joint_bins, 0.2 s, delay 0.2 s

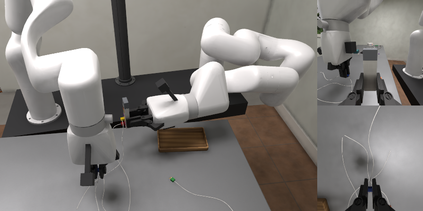R joints 90 14 -67 126 18 50 22, 475 -131 873, -1 0 -100, -16 -99 0, 8. L joints -65 103 82 158 33 -12 -136, 358 -20 919, 9 -100 0, -100 -9 0, 24. Camera 931 -78 1420, -76 17 -62, 22 98 0

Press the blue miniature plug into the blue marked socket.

146 91 118 133 82 132 194 17 128 128 128 128 128 128 128 0
